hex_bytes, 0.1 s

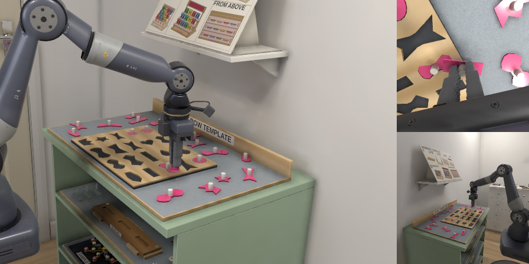R -35 505 1179, 0 100 0, 45 0 -89, 11. Base. Camera 568, 2 34 94, 100 -5 0

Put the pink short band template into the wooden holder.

7B07BF80280A7FA72BEF9800800800
